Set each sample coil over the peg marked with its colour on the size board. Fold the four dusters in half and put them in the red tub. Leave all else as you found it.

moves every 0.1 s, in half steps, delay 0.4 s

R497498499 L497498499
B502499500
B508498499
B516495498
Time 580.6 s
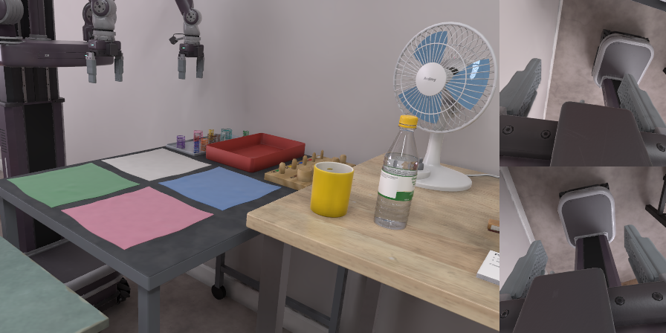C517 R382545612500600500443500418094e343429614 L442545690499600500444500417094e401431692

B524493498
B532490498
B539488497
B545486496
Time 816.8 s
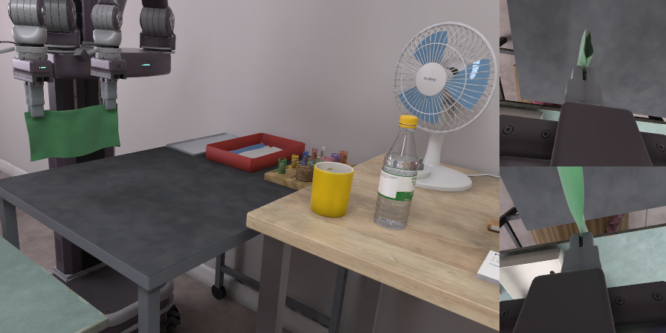C517 R376553504500600500578500437002e370431528 L408553542500600501577500437002e412451595

hold
hold
hold
B501503500
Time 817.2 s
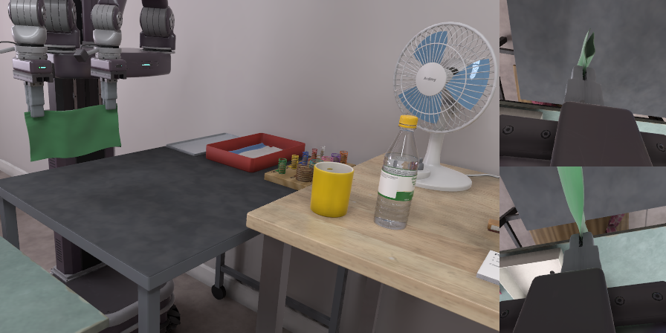C517 R376553504500600500578500437002e370431528 L408553542500600501577500437002e412451595

B505512500
B511526499
B516539499
R511496508499500503500 B518546499
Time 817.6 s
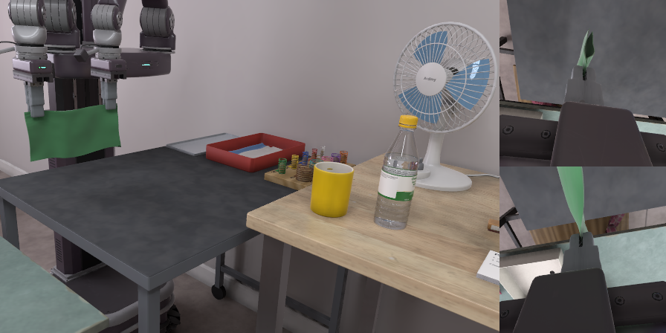C517 R376553504500600501578500437002e370431528 L408553542500600501577500437002e412451595

B518546499
B515538499
B510525500
hold
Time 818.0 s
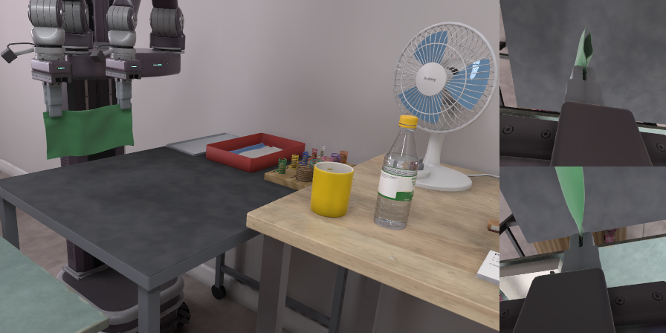C517 R388553511501600501578500437002e380430534 L420553549500600501577500437002e422450601

hold
hold
hold
hold
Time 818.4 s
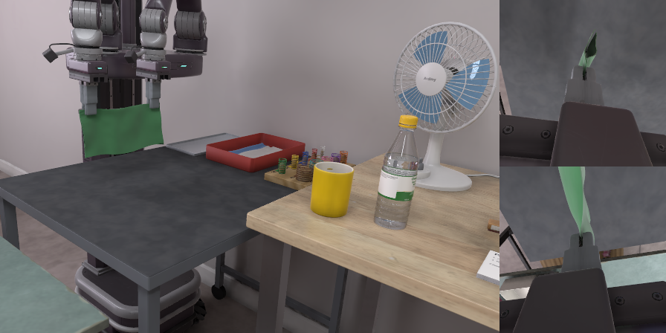C517 R403553519499600500577501437002e395431543 L435553558499600500577501436002e437451609

hold
hold
hold
hold
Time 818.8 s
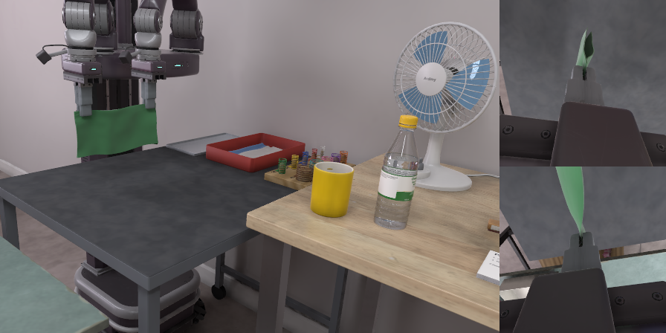C517 R400554518500600501577500437002e395431543 L432554556500600501577500436002e437451609

R499498503
hold
hold
R505498506 L506498508
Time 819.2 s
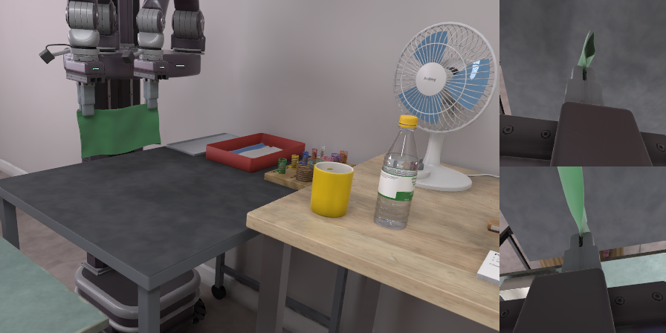C517 R401554518500600501577500437002e395431543 L433553556500600501577500436002e437451609

R512498510 L512498510
R519496515 L518498513
R525496519 L523498520
R531496522 L531496525
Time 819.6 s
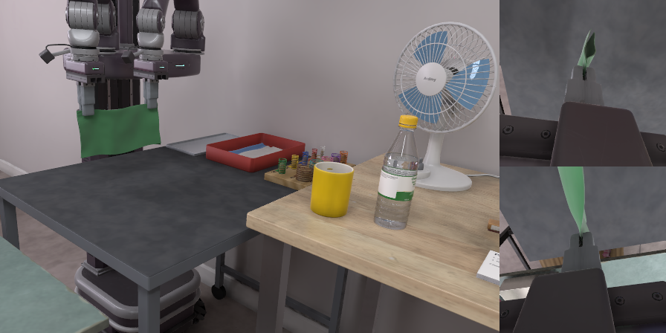C517 R401554518500600501577500437002e395431543 L433553557500600501577500436002e437451609

R537496528 L539496528
R543498532 L545498531
R551498535 L549498536
R558498540 L556498539
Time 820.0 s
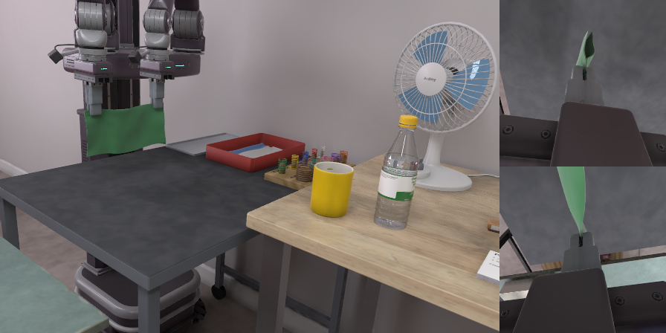C517 R406553521500600501577501437002e398430544 L438553560500600501577500436002e439449611

R562498543 L561498541
R563498544 L564498546
R565496545 L564498546
R565496545 L564498546
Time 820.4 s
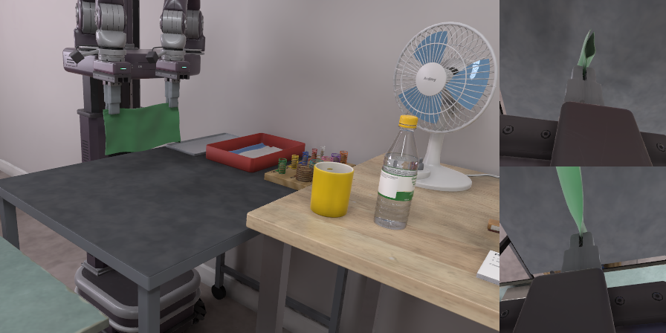C517 R416553528499600500577501437002e405429548 L448553566500600500577501436002e444446614

R565498544 L563500544501498497500
R565498544501498497500 L565498544
R565498545 L565498544
R565498545 L563498544
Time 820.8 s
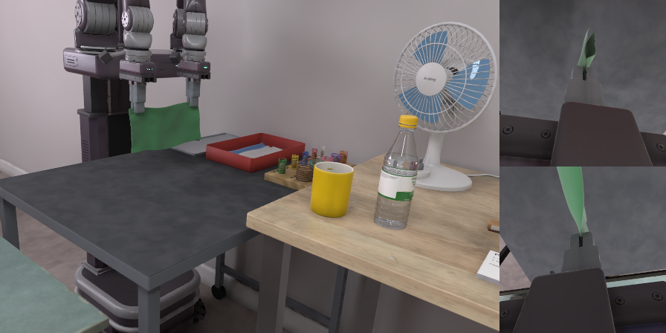C517 R430553537499600500577501437002e414429554 L462553576499600500577501436002e451443620

R565498544 L563500544
R565498544 L563500544
R565498544 L565498544
R565498544 L565498544
